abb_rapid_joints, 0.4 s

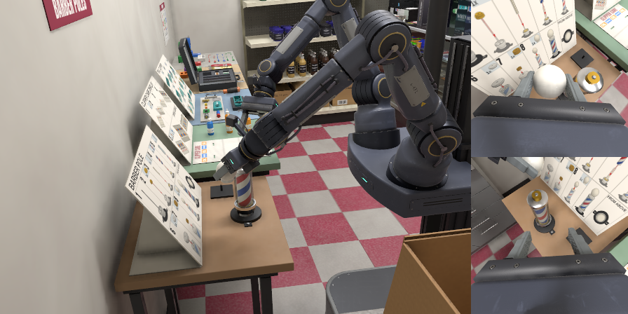R joints -24 25 -21 110 52 30 84, 511 -61 1026, 39 57 -72, 83 -56 0, 69. L joints -4 35 -10 95 51 28 86, 610 136 1000, 52 -51 -68, -70 -71 0, 56. Torso joints 532. Base. Camera 628 1132 1504, -4 -91 -42, -99 9 -8
T_ROB_R: MoveAbsJ [-24.5,25.5,-21.2,109.6,52.1,29.6,84.3], vmax, fine, tool0;
T_ROB_R: g_MoveTo 69.3;
T_ROB_L: MoveAbsJ [-4.2,34.6,-9.8,94.8,50.9,27.7,85.7], vmax, fine, tool0;
T_ROB_L: g_MoveTo 55.6;
Set_torso [532.5];
Set_base [0.0,0.0,0.0];

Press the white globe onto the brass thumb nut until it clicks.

T_ROB_R: MoveAbsJ [-24.4,25.5,-21.2,109.6,52.1,29.6,84.3], vmax, fine, tool0;
T_ROB_L: MoveAbsJ [-16.7,28.8,-11.7,103.7,49.6,19.1,95.8], vmax, fine, tool0;
T_ROB_L: g_MoveTo 43.8;
